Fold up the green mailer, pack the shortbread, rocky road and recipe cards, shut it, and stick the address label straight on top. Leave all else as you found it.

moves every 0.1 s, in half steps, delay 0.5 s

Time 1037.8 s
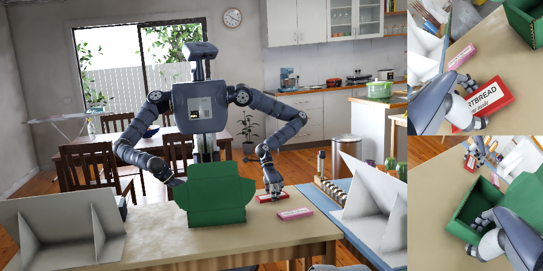C512 R465645586500600501600500501029t515525625i524569625m506569625r490540567l479539559e391590643 L563658621500600499475501597055t515491624i524421625m506421625r490459565l479461560e617583693

R500498503 Lr500499497l500500498
R501496506
R499498504 Lr500499497l500499498
hold
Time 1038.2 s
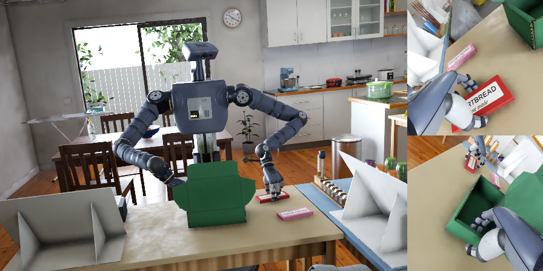C512 R465645586500600501600500501029t515525625i524569625m506569625r490540567l479539559e391589643 L563658621500600499475501597053t515489625i524421625m506421625r490459562l479460556e617583693

hold
R500494500 L500496500r500499498l500499498
R503470503498504499500 L500474500
R502446504496510499500e477476500 L500448500
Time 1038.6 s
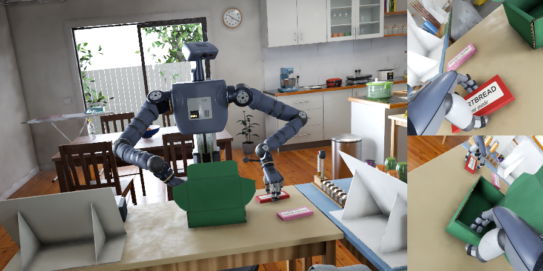C512 R465645587500600501600500501029t515525625i523569625m506569625r490540566l479539559e390589643 L563658621500600499475501597053t515489625i524421625m506421625r490458558l479460553e617583693

R487448507493518499500 L500426500
R470464509490526497500 L495412496
R460478512488530496500 L480412484500502500500
R456482511488530496500 L463424470501506498500
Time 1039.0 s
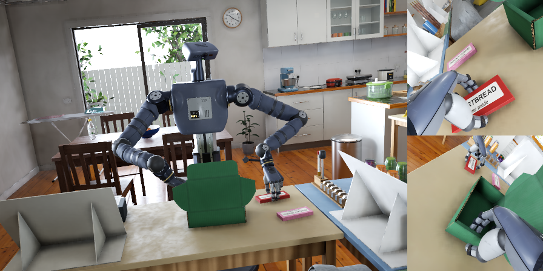C512 R465642587500600500600500500029t515525624i523569625m506569625r490540566l479539559e389589643 L563656621500600499475501597053t515489625i524421625m506421625r490458556l478458551e618582693

R457486509488528496500 L444454455501510498500
R457488509488528496500 L431482442500512500500
R457488509488530496500 L423498436500514500500e436586433
R457486509488530496500 L420500436500514500500
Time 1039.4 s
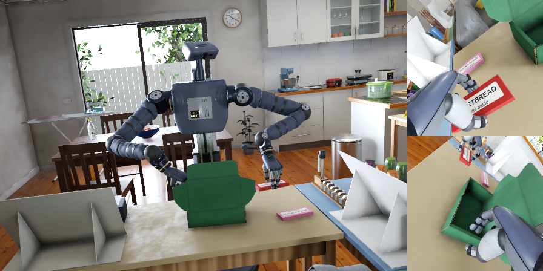C512 R460633589501600493598498482029t515525624i523569625m506569625r490540566l479539559e379585649 L562638619500600499475501597053t515489625i524421625m506421625r490458556l478458551e621574689

R457486509487530497500 L419498438499514502500
R460488509488528496500 L419500441499512502500
R477492507493516497500 L417500447500510500500
L411502454500508500500
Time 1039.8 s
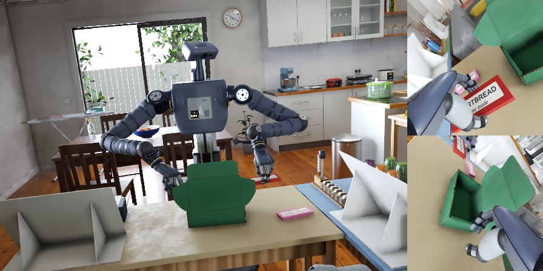C512 R451630590502599484593493464029t515525624i523569625m506569625r490540566l479539559e371583658 L549632609500600499482501598053t515489625i524421625m506421625r490458556l478458551e614586682

L407504466499506502500
L405506475497504500500e421524452
R499500502 L403508481e419518453
L407512485
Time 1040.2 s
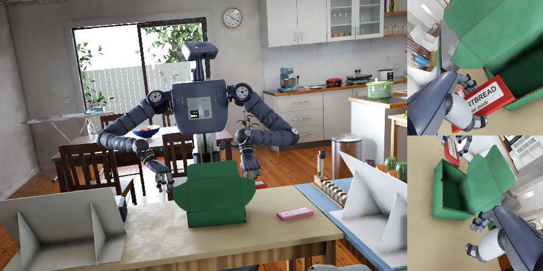C512 R442627592501597475583485446029t515525624i523569625m506569625r490540566l479539559e363580670 L529632595500600500493500600053t515489625i524421625m506421625r490458556l478458551e594602663

L424534486500502500500
L447556486
L475566490
L494568495
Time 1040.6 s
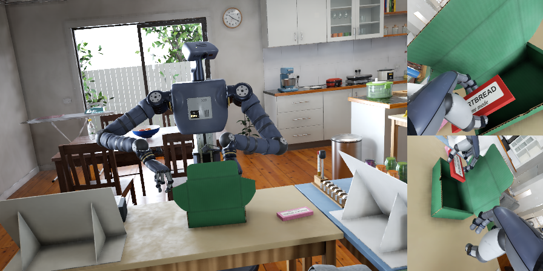C512 R442627592500597475583486446029t515525624i523569625m506569625r490540566l479539559e363580670 L511634589500600499496501600053t515489625i524421625m506421625r490458556l478458551e580607654

L502560501
L502546501
L501536498499500502500
L501528498
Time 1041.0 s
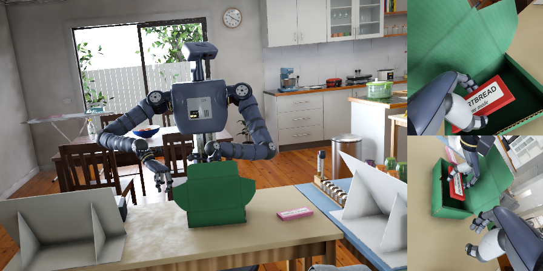C512 R442627592500597475583486446029t515525624i523569625m506569625r490540566l479539559e363580670 L496643585501600499497501600053t515489625i524421625m506421625r490458556l478458551e565610649

L502516501
hold
Le504496495
hold
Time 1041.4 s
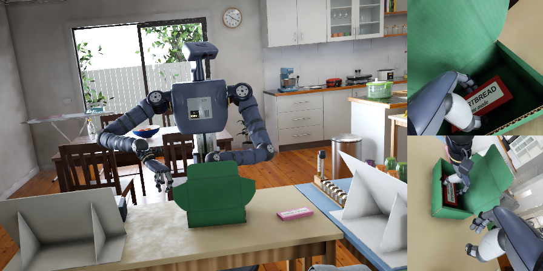C512 R442627592500597475583486446029t515525624i523569625m506569625r490540566l479539559e363580670 L495656585500600499497501600053t515489625i524421625m506421625r490458556l478458551e564613653

L500502500
Lt500486499i500507499m499507499
Lt500495500i500502500m500502500
Lt500501500i500499500m500499500
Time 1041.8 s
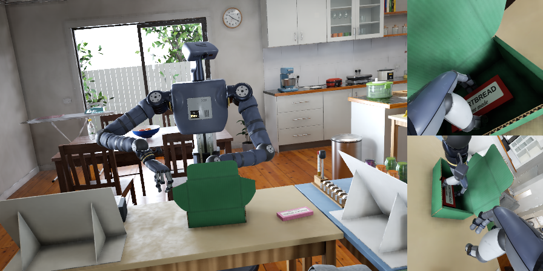C512 R442627592500597475583486446029t515525624i523569625m506569625r490540566l479539559e363580670 L496658585500600499497501600053t515489625i524421625m506421625r490458556l478458551e564613653

Lt500502500i500498500m500498500
Lt500503500i500497500m500497500
Lt500504500i500496500m500496500
Lt500510500i500490500m500490500r500500503l500501504
Lt500511500r500501504l500501503
Lt500510499r500502507l501502505
Lr500501504l500500503
Lt500501500r500501506l501501505
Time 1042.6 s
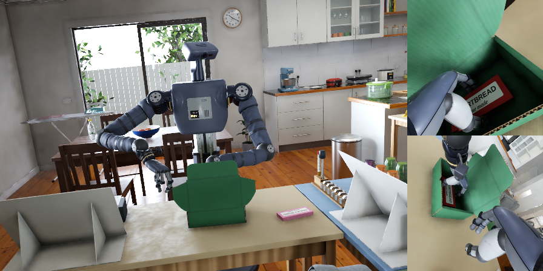C512 R442627592500597475583486446029t515525624i523569625m506569625r490540566l479539559e363580670 L495658585500600499497501600058t515491625i524418625m506418625r490458556l478458551e564613653

Lt500493501i500502500m500502500r500500503
L500498500t501488501i499505500m500504499r500500499l501500500
L500484500t501486501i499506500m500506499l501500497
L502466501t500500499i500497500m500497500r500500502l500500501
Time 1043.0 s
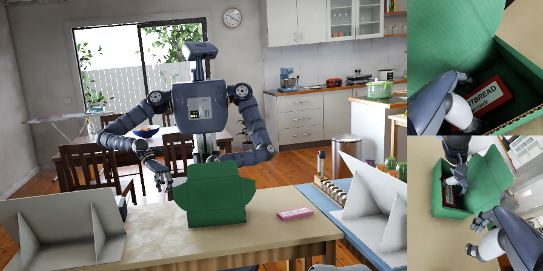C512 R442627592500597475583486446029t515525624i523569625m506569625r490540566l479539559e363580670 L496658585500600499497501600077t515502625i524409625m506410625r490459560l478460554e564613653

L503440505r500500502l500500502
L504418508l500500502
L505408509t500503500r500500501l500500501
L511414512e509480476
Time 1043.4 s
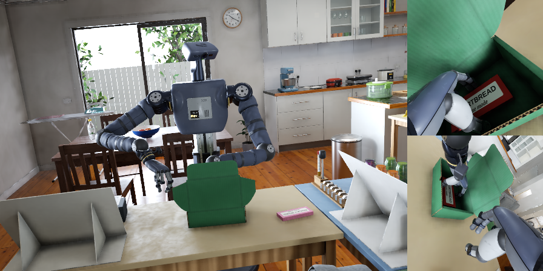C512 R442627592500597475583486446029t515525624i523569625m506569625r490540566l479539559e363580670 L495658585500600499497501600071t515498625i524411625m506411625r490459564l479461559e564613653

L547446512e541482494
L584480513e572486522
R503498500 L601496514502498501500e587484539
L603498516502496501500e586478543
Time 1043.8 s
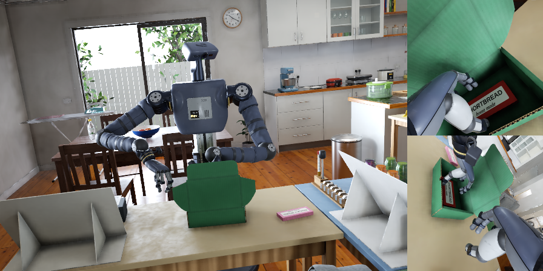C512 R442627592500597475583486446029t515525624i523569625m506569625r490540566l479539559e363580670 L496645586500600498497502600073t515497624i524409625m506409625r490459565l479460559e565612651

L600498513501496498500e583472546
L599498510501496498500e581466547
L599498508500494500500e576462548
L600500506500490500500e571458549
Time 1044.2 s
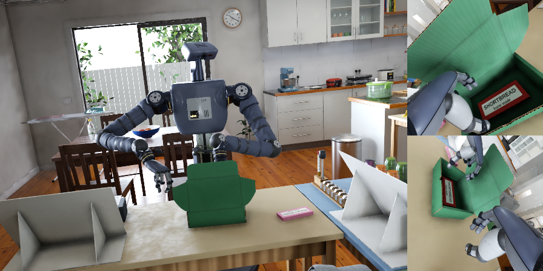C512 R442627592500597475583486446029t515525624i523569625m506569625r490540566l479539559e363580670 L509633589500600499497501600075t515498624i524408625m506408625r490460566l479461560e579607653

L603500503500488500500e565452547
L602502497500488500500e560450543
L598506489500488500500
L597508481500488500500
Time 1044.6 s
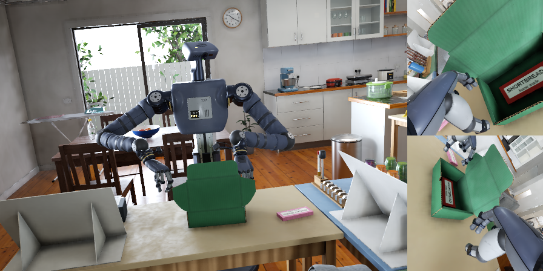C512 R442627592500597475583486446029t515525624i523569625m506569625r490540566l479539559e363580670 L531632592500600499494501600075t515498624i524408625m506408625r490460566l479461560e597600664

L595512471500488500500
L592516461501488498500
L591518457501488498500
L584516459498490499500
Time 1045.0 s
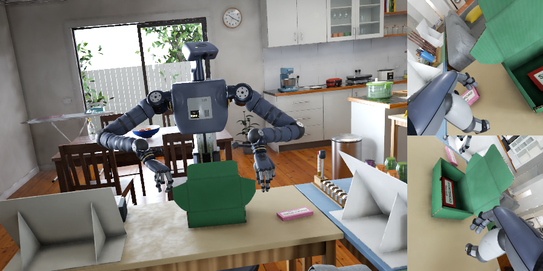C512 R442627592500597475583486446029t515525624i523569625m506569625r490540566l479539559e363580670 L554633592500600499485501599075t515498624i524408625m506408625r490460566l479461560e610589673

L550508476498494499500
L516502493
hold
hold
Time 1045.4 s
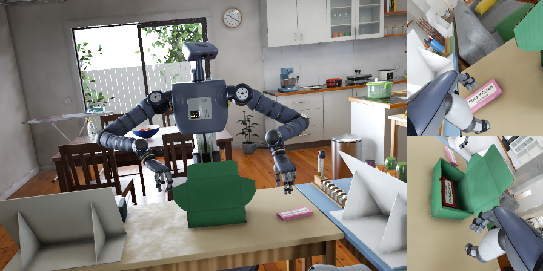C512 R442627592500597475583486446029t515525624i523569625m506569625r490540566l479539559e363580670 L572635586500600500477500597075t515498624i524408625m506408625r490460566l479461560e614584676

L499500502
hold
L500500503
L499500504
